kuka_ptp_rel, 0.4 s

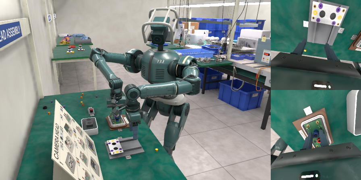R joints 107 14 -117 93 -74 68 25, 450 -28 853, 0 0 -100, 73 -69 0, 24. L joints 92 29 -92 67 -88 91 0, 578 197 896, -1 2 -100, -61 -79 -1, 63. Torso joints 316. Base. Camera 1231 717 1434, -74 -57 -36, -61 79 0

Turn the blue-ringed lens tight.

R: PTP_REL {A1 -2.28, A2 1.19, A3 3.15, A4 -0.33, A5 -1.95, A6 2.65, A7 -44.15}
L: PTP_REL {A1 0.14, A2 0.01, A3 0.05, A4 -0.02, A5 0.07, A6 0.16, A7 -0.03}
SET_torso({t1 -1.6})
